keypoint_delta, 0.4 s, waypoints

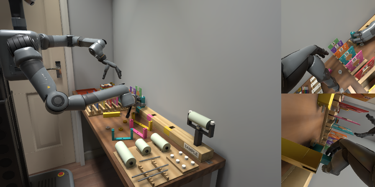R 13 410 1130, 76 36 55, -58 -3 82, 36, tips 17 20 123, 26 73 125, 6 73 125, -13 41 66. L -203 270 1284, 0 100 0, -95 0 -31, 96, tips 17 13 122, 29 -106 123, 6 -107 125, -18 -107 121. Base. Camera 476, 0 29 96, 100 -2 0

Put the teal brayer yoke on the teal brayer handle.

R477464465496509502486513506t500498500i500502500m500502500r500500500 L500500500
